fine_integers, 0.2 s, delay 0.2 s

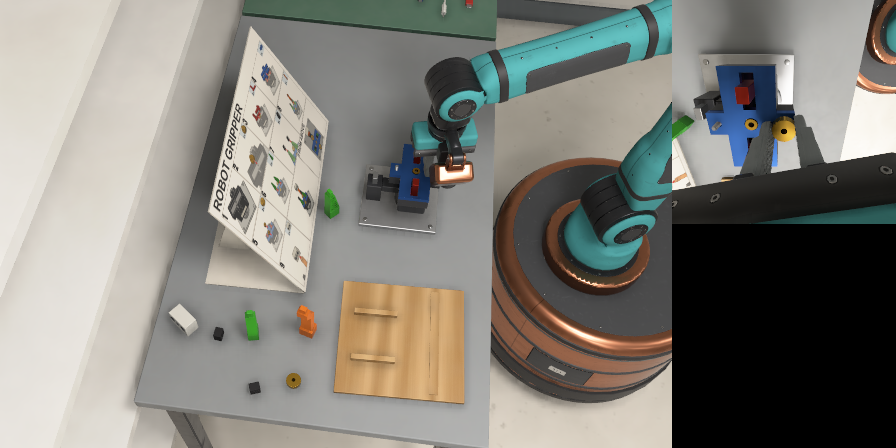R 545 -54 941, 0 0 -100, -97 22 0, 24. Camera 1012 660 2082, -18 -49 -85, -95 32 2
54457,-5363,94132,19534,-24543,3,2441

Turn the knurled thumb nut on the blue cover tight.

54510,-5256,94118,5424,-30996,35,49
